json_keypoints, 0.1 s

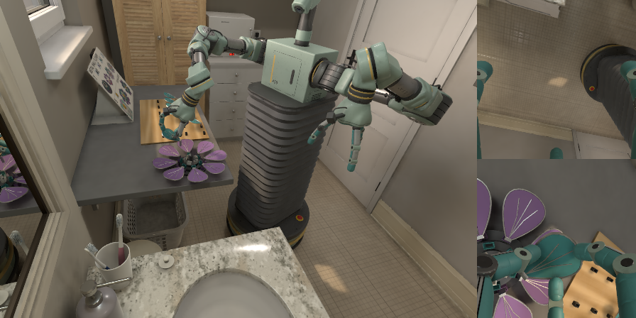R 636 -48 146, 33 -34 -88, -29 -92 25, 42, tips 0 -28 146, 26 14 147, -26 14 146. L 372 479 275, 0 0 -100, 40 -91 0, 142, tips 0 82 147, 71 -41 147, -71 -41 147. Base. Camera 1003 750 645, -55 -60 -58, -78 62 9
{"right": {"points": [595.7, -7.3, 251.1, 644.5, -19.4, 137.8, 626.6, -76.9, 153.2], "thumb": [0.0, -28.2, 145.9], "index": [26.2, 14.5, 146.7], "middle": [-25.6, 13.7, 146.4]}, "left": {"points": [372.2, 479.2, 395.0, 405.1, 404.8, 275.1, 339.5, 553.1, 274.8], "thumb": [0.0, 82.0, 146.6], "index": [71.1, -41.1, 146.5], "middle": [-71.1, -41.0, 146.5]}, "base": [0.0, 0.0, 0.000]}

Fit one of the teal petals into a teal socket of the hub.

{"right": {"points": [600.5, 4.6, 214.7, 647.9, -14.9, 103.6, 633.5, -58.8, 115.3], "thumb": [0.0, -18.8, 142.6], "index": [11.0, 6.3, 140.5], "middle": [-12.1, 6.8, 141.0]}, "left": {"points": [372.7, 477.8, 395.3, 405.5, 403.6, 275.4, 340.0, 551.9, 275.2]}, "base": [-0.2, -0.1, 0.000]}
